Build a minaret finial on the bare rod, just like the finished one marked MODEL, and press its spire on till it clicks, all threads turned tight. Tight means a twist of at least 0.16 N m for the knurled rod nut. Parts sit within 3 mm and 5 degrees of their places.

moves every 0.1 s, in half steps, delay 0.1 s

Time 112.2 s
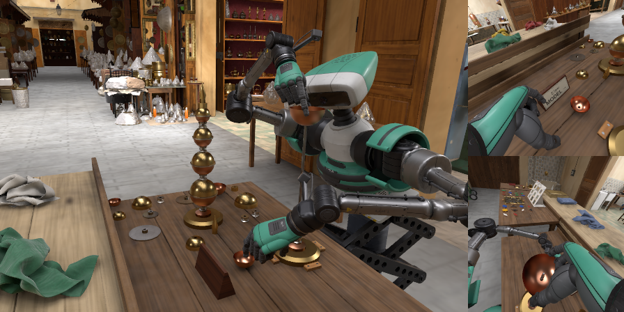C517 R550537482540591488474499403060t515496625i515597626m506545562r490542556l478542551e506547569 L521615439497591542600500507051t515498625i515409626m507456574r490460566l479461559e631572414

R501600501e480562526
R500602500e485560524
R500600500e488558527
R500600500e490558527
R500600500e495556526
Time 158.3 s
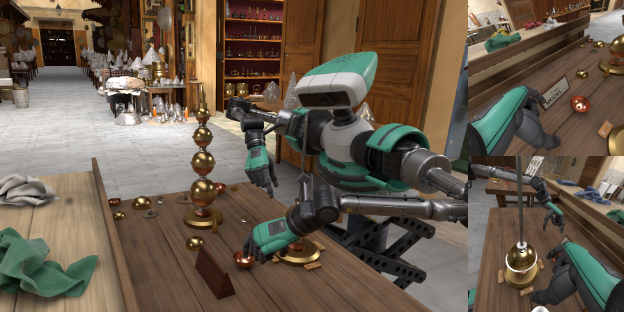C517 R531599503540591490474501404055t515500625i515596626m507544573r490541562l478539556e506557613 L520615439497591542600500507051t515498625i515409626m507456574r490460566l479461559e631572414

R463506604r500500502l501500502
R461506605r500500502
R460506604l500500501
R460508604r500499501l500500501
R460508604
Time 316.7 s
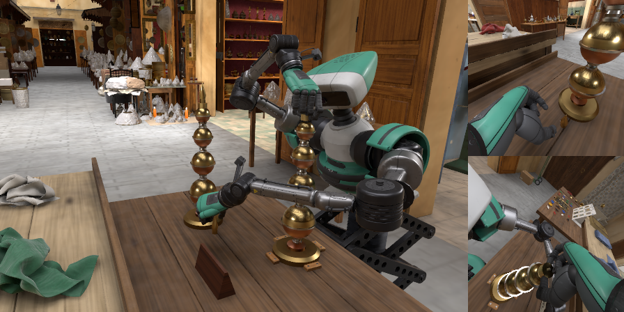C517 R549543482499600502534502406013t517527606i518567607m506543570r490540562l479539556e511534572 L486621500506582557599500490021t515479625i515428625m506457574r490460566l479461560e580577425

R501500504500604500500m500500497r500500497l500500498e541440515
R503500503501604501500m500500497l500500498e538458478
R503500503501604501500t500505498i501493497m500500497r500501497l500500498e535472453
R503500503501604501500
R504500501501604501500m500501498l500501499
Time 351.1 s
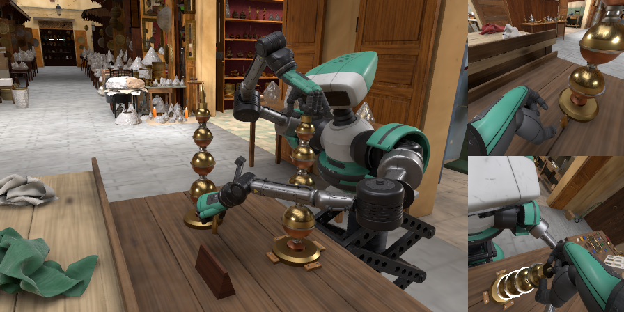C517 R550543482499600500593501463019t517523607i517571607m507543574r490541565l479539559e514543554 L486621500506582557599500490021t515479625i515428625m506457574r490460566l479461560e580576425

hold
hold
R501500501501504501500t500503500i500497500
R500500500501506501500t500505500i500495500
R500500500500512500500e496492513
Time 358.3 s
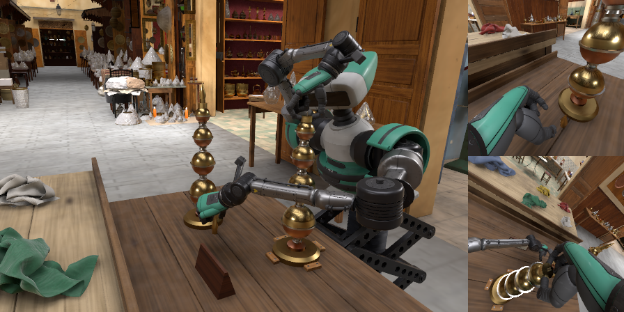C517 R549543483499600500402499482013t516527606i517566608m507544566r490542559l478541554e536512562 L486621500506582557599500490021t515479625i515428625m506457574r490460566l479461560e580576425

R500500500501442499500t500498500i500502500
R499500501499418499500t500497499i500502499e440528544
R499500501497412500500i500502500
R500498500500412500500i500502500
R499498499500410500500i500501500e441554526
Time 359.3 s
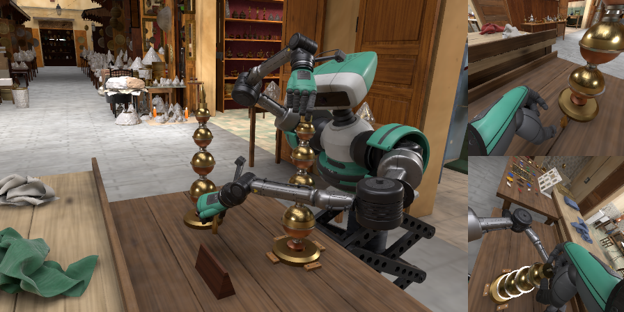C517 R549544482499600500501500400018t516524606i517570608m507544572r490542561l478540557e511535571 L486621500506582557599500490021t515479625i515428625m506457574r490460566l479461560e580576425

R503498500500480500500r500500502
Rr500500502l500500501
Rr500500502
hold
R499500501t501505500i500495500r500499502
R499500501501502499500
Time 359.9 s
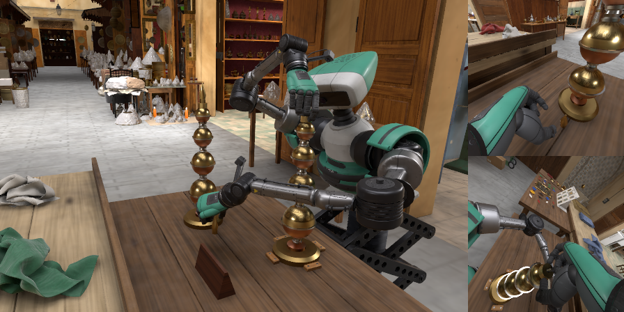C517 R549543482498600500516501401018t516524607i517570608m507544574r490541565l478539559e510537570 L486621500506582557599500490021t515479625i515428625m506457574r490460566l479461560e580576425

R500502503500508497500i501495500
R501502501499516499500t500498499i500499499
R501500501500540500500t500500499i500497498m500500499r500500498l501500499
R501500501501576501500m500500497r500500497l501500497e530444518
R501498504501600501500t501502499
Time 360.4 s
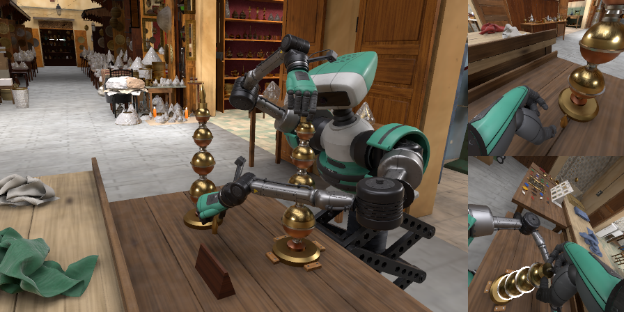C517 R549544482500600501493501400015t516526606i517567607m507544573r490540565l479539559e513531573 L486621500506582557599500490021t515479625i515428625m506457574r490460566l479461560e580576425

R503498503500608500500m500500497r500500497l500500497
R503498500500610500500m500500497r500500497e572428475
R501498501500610503500t500501500m500500497l500501498
R503498503500600503500m500500497r500501498l500501498
R504500499501584501500e566468456
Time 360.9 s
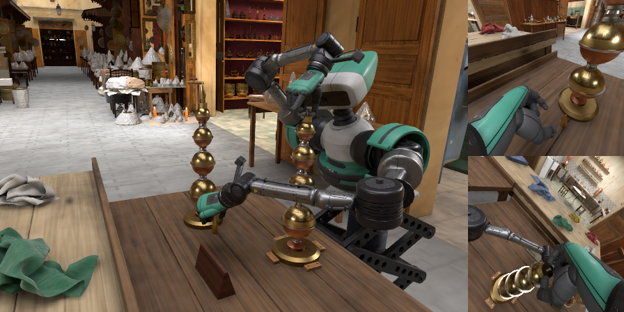C517 R549544483499600500413499451013t516527606i517567607m507544568r490540561l479540555e530514567 L486621500506582557599500490021t515479625i515428625m506457574r490460566l479461560e580576425

R503500497501556501500t502501499
R501500499501526501500t501502500i500497500r499501499
hold
hold
hold
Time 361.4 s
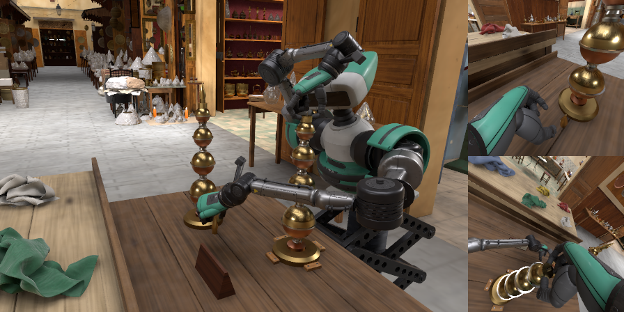C517 R549544483499600500401499484013t516527606i517566608m507544567r490542559l478540554e537512562 L486621500506582557599500490021t515479625i515428625m506457574r490460566l479461560e580576425

R503500500500496500500t500501499i500498499
R504500499501484499500t500500499i500500499
R501500499501448499500t500499500i500501500
R501500499500412500500t500498500i500501500e435530546
R499500501500396500500t500497500i500502500
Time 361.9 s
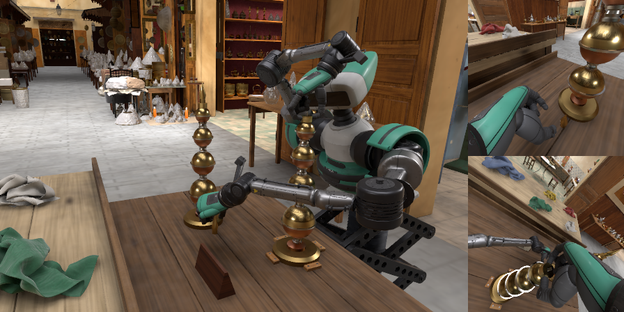C517 R549544482499600501409500458014t516526606i517568608m507544567r490542559l478540554e529515567 L486621500506582557599500490021t515479625i515428625m506457574r490460566l479461560e580576425

R499500501499394499500t500496501i500502500
R499498499499408499500t499496500i499503499e438556529
R499498499499430499500i499503500m500500502r500500502l500500501
R503498500499460499500t500499500i500502500m500500505l500499503
Rm500500506l500499504
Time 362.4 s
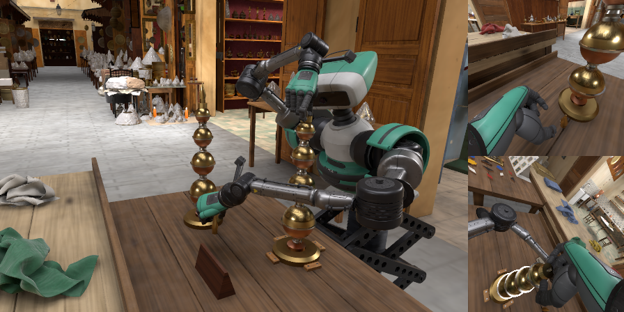C517 R549544482499600501464501407021t516521606i517572607m507544567r490542559l478540554e516526573 L486621500506582557599500490021t515479625i515428625m506457574r490460566l479461560e580576425

Rr500500502l501499504
R500500500m500500503r500500502
Rt501503500i500497500r500498504l501500502
Rt501505500i500495500
hold
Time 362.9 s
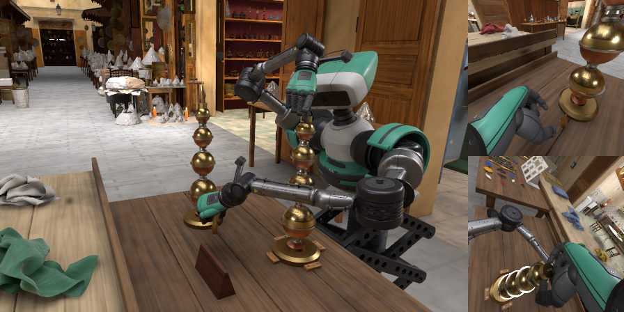C517 R549544482499600501469500405019t516523607i517571608m507543574r490541564l479539559e515528573 L486621500506582557599500490021t515479625i515428625m506457574r490460566l479461560e580576425

Ri501495500r500500501
Rt500502500i500499500
Rt500501500
Rt500504498i501494497m500500499r500500499l500500499
Rt501511495i503487494m500500497r500500497l500500497
R500500500499502501500t502516493i504482491l501500497
R500498500499512501500m500500497r500500497
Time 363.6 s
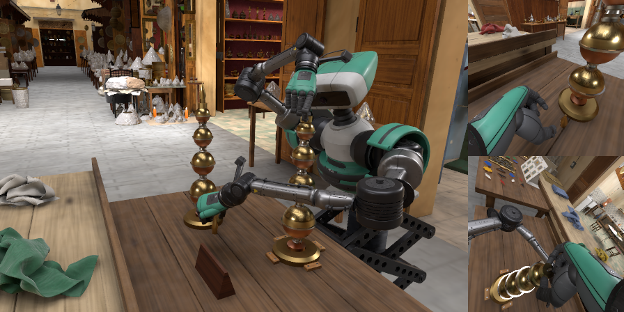C517 R549544482499600501469500405013t517527606i518566607m507544572r490540564l478539558e515528573 L486621500506582557599500490021t515479625i515428625m506457574r490460566l479461560e580576425

R501498501500524500500t501518492i502481491m500500497r500500497l501501498
R501498501500540500500t502518492m500500497l501500498
R501498501501556501500m500500497r500500497l500500498
R500498503500562500500m500500497r500501497l500500498e544456487
R500500503500564500500
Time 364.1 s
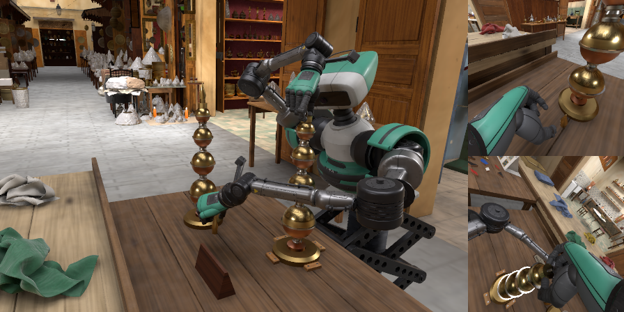C517 R549544482499600501439500421012t514527607i518565608m507544568r490540560l479540554e522520571 L486621500506582557599500490021t515479625i515428625m506457574r490460566l479461560e580576425

R500500503500564500500t507518491m500500497r500501498l500501498
R501500504501562501500
R501500504501554501500
R501500504501544501500m500501498r500501499l500501499
R501500504500526500500
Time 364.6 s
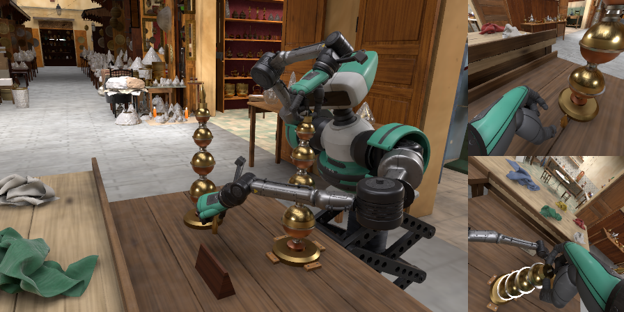C517 R549544482499600500409499459012t511528607i519565608m507544564r490541557l478541552e531514566 L486621500506582557599500490021t515479625i515428625m506457574r490460566l479461560e580576425

Rt513518491r500501499l500501499
R500500506
Rr499501499
Rt509515494i501485492
R500500506503500500500t504505498i500495498r500501500
R500500506503490500500t500499500i500501500r501499501e496500510
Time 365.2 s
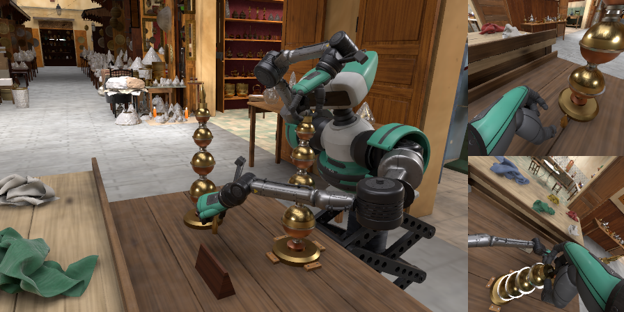C517 R549544482499600500405499468012t509528607i520566609m507545563r490542556l478542551e533513564 L486621500506582557599500490021t515479625i515428625m506457574r490460566l479461560e580576425

R500500506500456500500t500498500
R499500504500422500500t499497500i500502500
R497500503500418500500t499497500i500502500e441540537
R499500499500434500500t500495500i499506500m500500502r500500501l500499501
R501498499500458500500t504497500i498505499m500499506r499500503l500500503
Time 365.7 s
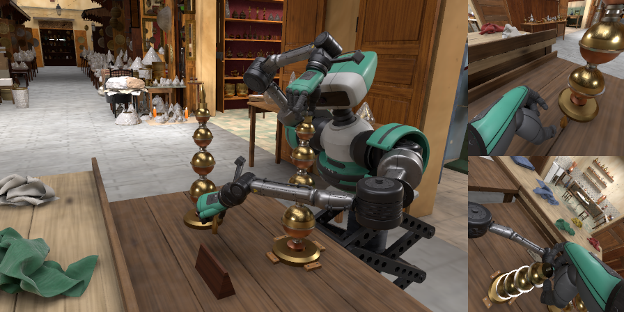C517 R549544483498600501437500423019t508524607i519570609m507545563r491541557l478542551e522520571 L486621500506582557599500490021t515479625i515428625m506457574r490460566l479461560e580576425

R503498500499478499500t506498500i498503499r499499503l500499504
R501498501499490499500t506500500m500500506r500499507
Rt504500500i499499500m499500506r500499505l501497504
R500500500r500500504l501498503
Rm500500503r500500502l501499503
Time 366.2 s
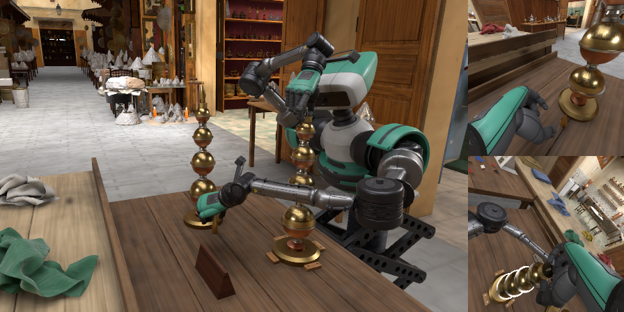C517 R549544483498600501445500416021t516522607i517572608m506544573r490540564l478539557e519523572 L486621500506582557599500490021t515479625i515428625m506457574r490460566l479461560e580576425

Rt501503500i500497500r500500502l500500502
Rt501505500i500495500
Ri500495500l500500501
Ri501495500
Rt500498499i500499499
Rt500504498i501493497m500500499r500500498l501501499
Rt501512495i502487494m500500497r500500497l501500497
Rt502517493i503483491l501500497
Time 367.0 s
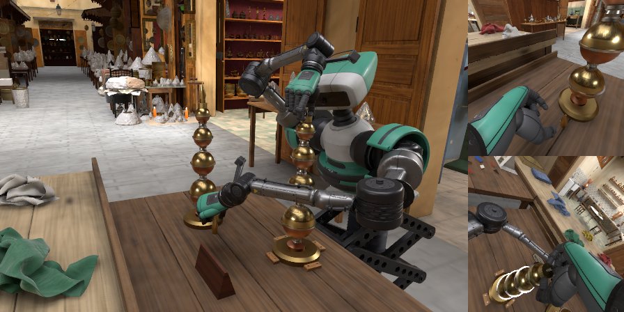C517 R549544482499600501445500416015t517525606i517567608m506544574r490540566l479539559e519523572 L486621500506582557599500490021t515479625i515428625m506457574r490460566l479461560e580576425

R501498501500502500500m500500497r500500497l501500497
R503500500500512500500t502518493i503482491m500500497r500500497
R501500499500524500500m500500497r500500497l500500498
R501500499500540500500m500500497r500500497l500500498
R503500500500552500500i504482491m500500497l500500498e538466484
